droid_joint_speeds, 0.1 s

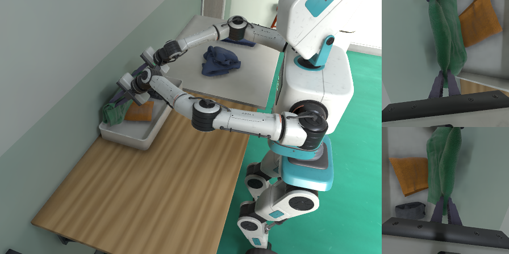R joints 96 13 -107 57 -116 52 -28, 776 -126 963, 72 -5 -70, 70 -4 72, 13. L joints 91 9 -99 48 -117 49 140, 789 83 962, 72 -5 -69, -69 4 -72, 13. Torso joints 339. Base. Camera 242 941 1788, 17 -69 -70, -96 -26 3

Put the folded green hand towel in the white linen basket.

[-0.08, 0.00, -0.03, 0.03, -0.02, 0.01, 0.04, 0.94, -0.06, 0.00, -0.04, 0.05, -0.02, 0.05, 0.03, 0.94, 0.000, 0.000, 0.000, 0.00]
